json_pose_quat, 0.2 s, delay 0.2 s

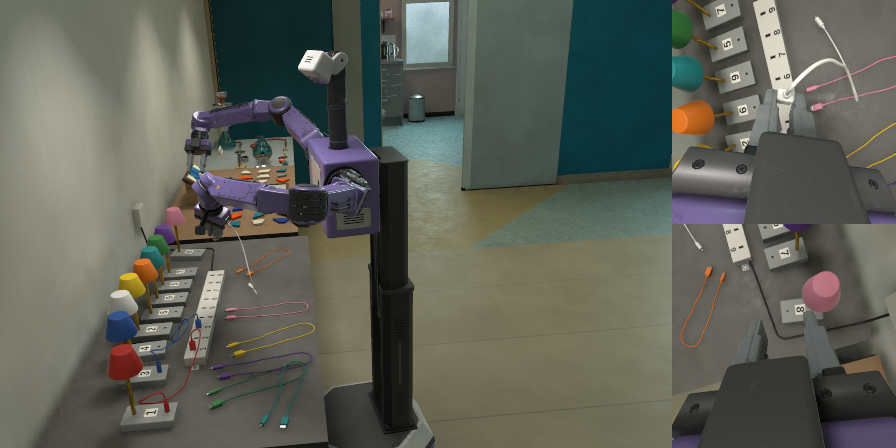R 534 -469 1152, 19 61 -77, 97 -24 5, 40. L 462 129 1112, 2 -57 -82, -82 46 -34, 16. Base. Camera 385 1820 1757, -16 -92 -36, -98 19 -4
{"right": {"position": [0.534, -0.469, 1.152], "rotation": [0.193, -0.734, -0.587, -0.283], "gripper": 0.040}, "left": {"position": [0.462, 0.129, 1.112], "rotation": [0.128, 0.445, -0.845, 0.267], "gripper": 0.016}, "base": [0.000, 0.000, 0.000]}

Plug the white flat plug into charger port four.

{"left": {"position": [0.507, 0.159, 1.012], "rotation": [0.207, 0.554, -0.765, 0.254], "gripper": 0.000}}
